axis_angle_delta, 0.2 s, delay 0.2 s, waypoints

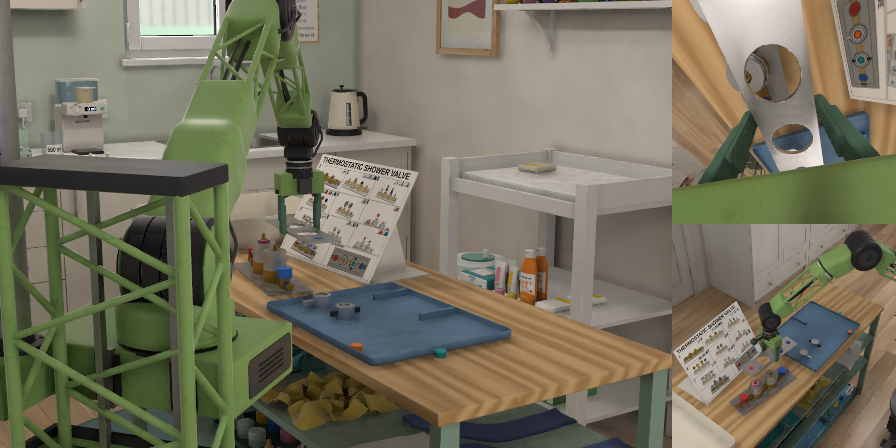R 1002 200 139, 0 0 -100, 69 -72 0, 75. Base. Camera -1147 -697 628, 92 34 -20, 35 -94 0

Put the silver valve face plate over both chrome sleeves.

position: 1.9 5.6 0.4; rotation: 0.10 0.11 0.99 1.4; gripper: 6.6
base: 0.0 0.0 0.0
